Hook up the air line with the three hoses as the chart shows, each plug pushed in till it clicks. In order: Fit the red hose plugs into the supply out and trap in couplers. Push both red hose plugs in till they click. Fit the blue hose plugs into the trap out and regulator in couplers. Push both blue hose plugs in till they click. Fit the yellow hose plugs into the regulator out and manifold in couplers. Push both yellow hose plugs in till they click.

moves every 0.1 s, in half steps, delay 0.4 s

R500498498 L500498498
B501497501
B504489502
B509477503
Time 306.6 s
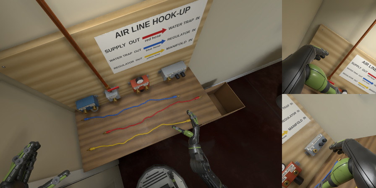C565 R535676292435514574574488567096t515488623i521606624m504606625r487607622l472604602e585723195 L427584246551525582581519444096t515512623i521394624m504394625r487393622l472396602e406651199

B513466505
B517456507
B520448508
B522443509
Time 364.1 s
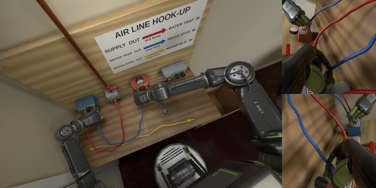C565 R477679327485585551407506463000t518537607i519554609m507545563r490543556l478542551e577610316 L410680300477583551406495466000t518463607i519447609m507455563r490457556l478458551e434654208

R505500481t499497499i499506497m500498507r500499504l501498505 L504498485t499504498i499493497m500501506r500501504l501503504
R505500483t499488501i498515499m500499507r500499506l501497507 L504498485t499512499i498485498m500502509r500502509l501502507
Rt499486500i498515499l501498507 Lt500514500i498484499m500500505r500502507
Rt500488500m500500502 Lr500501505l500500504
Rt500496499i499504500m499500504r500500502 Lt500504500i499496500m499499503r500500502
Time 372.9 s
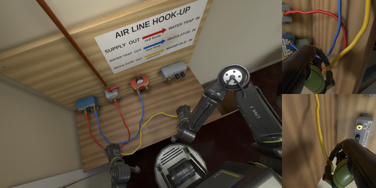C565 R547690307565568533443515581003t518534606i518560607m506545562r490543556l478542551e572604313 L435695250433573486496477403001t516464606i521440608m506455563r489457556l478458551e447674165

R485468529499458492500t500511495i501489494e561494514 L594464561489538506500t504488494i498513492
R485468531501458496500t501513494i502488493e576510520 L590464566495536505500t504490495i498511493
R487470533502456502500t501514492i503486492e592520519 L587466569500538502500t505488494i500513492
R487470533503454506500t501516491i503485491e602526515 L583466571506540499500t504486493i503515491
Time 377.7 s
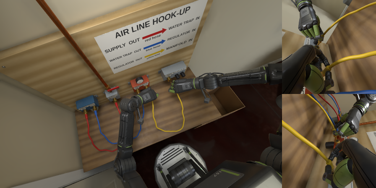C565 R527678344463577553409483462003t517534606i518559607m506545562r490543556l478542551e629607312 L492681329501590544407517467002t515465605i518440608m506454562r489457556l478458551e460669234

R495498517 L492494514500490500500
R496498515 L494496513
R496498511 L496496511
R497496507 L497496507
R498498502 L496496503
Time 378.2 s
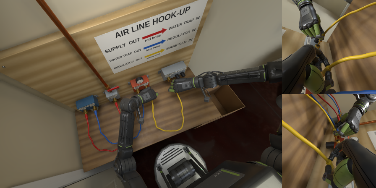C565 R527678346464579550409482462003t517534606i518559607m506545562r490543556l478542551e624602313 L491681330499590544409517462002t515465605i518440608m506454562r489457556l478458551e460669235

Rt501508497i502492496 Lt501492497i502508496
Rt501509496i502490495 L498498500t501491496i502510495
Rt501511495i502489494 Lt501489495i502511494
Rt501513494i502488493 Lt501488494i502512493
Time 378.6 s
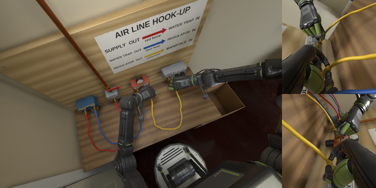C565 R526678348464579550409482462003t517534606i518559607m506545562r490543556l478542551e622601313 L490681333498590544409517461002t515465605i518440608m506454562r489457556l478458551e461667236

R498498500t502515492i503486491 Lt502485492i503514491
R499498504t502516492i503485491 L496498503i503515491
R497498507 L495498507
R497498509 L495498507i503515490
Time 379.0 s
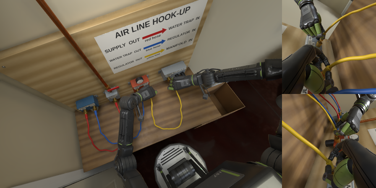C565 R526678348464579550409482462003t517534606i518559607m506545562r490543556l478542551e622601313 L490681333498590544409517461002t515465605i518441608m506454562r489457556l478458551e461667236

L495498507
R495500509 L495498507
L497498507t501485492i501514491
R495498507 L497498507
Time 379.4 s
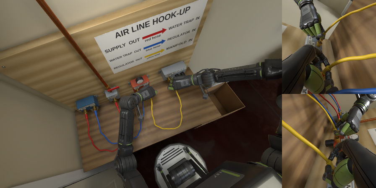C565 R526678349464579550409482462003t518534606i519559607m506545562r490543556l478542551e621600314 L490681333498590544409517461002t515465605i518441608m506454562r489457556l478458551e461667237

R497498507 L497496507
hold
L497496505
hold
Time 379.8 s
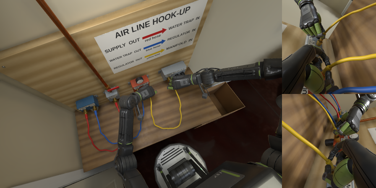C565 R525679350464579550409482462003t518534606i520559607m506545562r490543556l478542551e620600314 L489681334498590544410517461002t515464605i520441607m506454562r489457556l478458551e461666237

hold
L500496498
L501496494
hold
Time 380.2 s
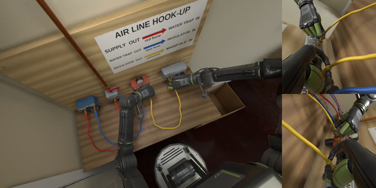C565 R525678350464579550409482462003t518534606i520559607m506545562r490543556l478542551e620600314 L489681334498590543409517461002t515464605i520441607m506454562r489457556l478458551e462666238

hold
L504496487
L507496481
L510496476
L510496476e489504486
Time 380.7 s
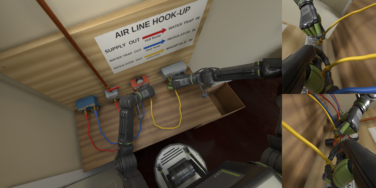C565 R525679350464579550409482462003t518535606i520559607m506545562r490543556l478542551e620600314 L489681334498590544410517461001t514464605i520441607m506454562r489457556l478458551e461667237

L509496480e488502488
L504500487t504488495i501512493
L503500491t504493498i500508496
Lt505495499i500506497
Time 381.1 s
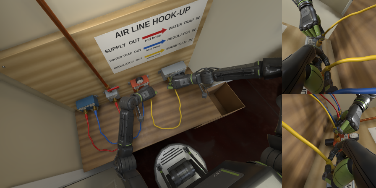C565 R525679350464579550409482462003t518534606i520559607m506545562r490543556l478542551e620600314 L490681331498590544410517461001t512464605i520441607m506454562r489457556l478458551e460668234

hold
Li501507496
hold
hold
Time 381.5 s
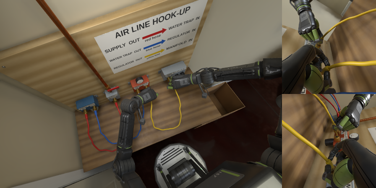C565 R525678350464579550409482462003t518535606i520559607m506545562r490543556l478542551e620600314 L492681329498590544409517461001t512464605i518441608m506454562r489457556l478458551e459669233

L500498500
hold
hold
L500496498
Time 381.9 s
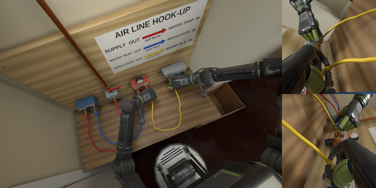C565 R525678350464579550409482462003t518535606i520559607m506545562r490543556l478542551e620600314 L491681329498590544409517461002t514465606i518441608m506454562r489457556l478458551e459669233

hold
hold
hold
L497500505496500499500
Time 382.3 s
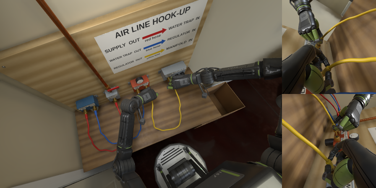C565 R525678350464579550409482462003t518535606i520559607m506545562r490543556l478542551e620600314 L492681329498590544409517461002t514465606i518441608m506454562r489457556l478458551e459669233

L496500511491500495500
L496498513491500497500
L494498511
L495498509500500500500
L497498507
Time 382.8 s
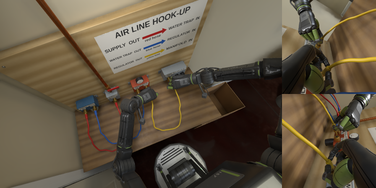C565 R525678350464579550409482462003t518535606i520559607m506545562r490543556l478542551e620600314 L491681330499591542410517461002t514465606i518441608m506454562r489457556l478458551e459667235

hold
hold
Lt501491495i502508495
Lt501489495i502510495
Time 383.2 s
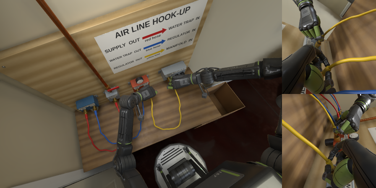C565 R525679350464579550409482462003t518535606i520559607m506545562r490543556l478542551e620600314 L490681332500592539410517460002t514465606i518441608m506454562r489457556l478458551e460665237

L496498501t502487493i503512493
L496498503t502489495i502510495
L499498504t502487494i501511494
L501498506t502486493
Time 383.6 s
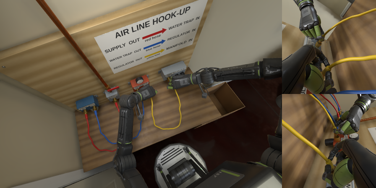C565 R525678350464579550409482462003t518535606i520559607m506545562r490543556l478542551e620600314 L490681333500592540410517461002t514465605i519441607m506454562r489457556l478458551e460665237

L499498506t502484491i500513492
hold
L499498506
L501498506i496510494
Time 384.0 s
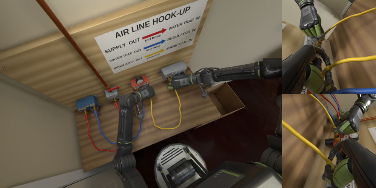C565 R525678350464579550409483462003t518535606i520559607m506545562r490543556l478542551e620600314 L490681333500592539410517460002t515465605i520441607m506454562r489457556l478458551e460665238

L501496506
hold
Lt503486492i500513492
hold
